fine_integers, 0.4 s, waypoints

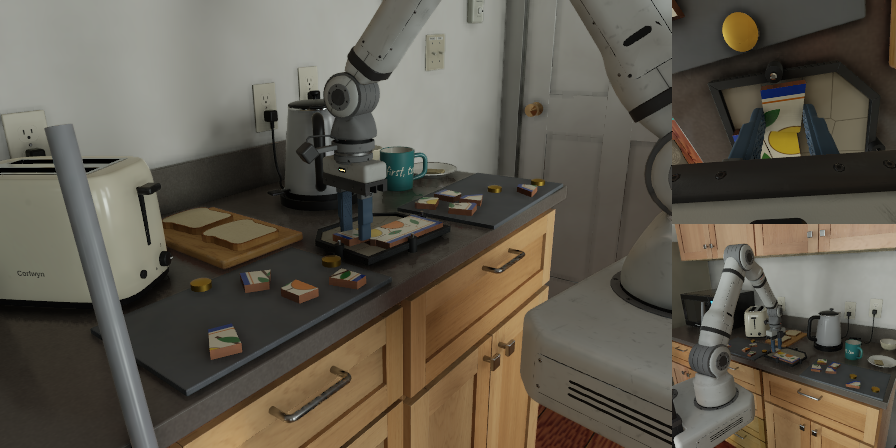R 518 142 40, 0 0 -100, 100 -1 0, 37. Base. Camera -167 722 351, 75 -59 -32, -63 -78 -4
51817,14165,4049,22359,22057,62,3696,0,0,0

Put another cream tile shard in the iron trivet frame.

51728,14158,3250,22321,22087,-98,3162,96,0,0
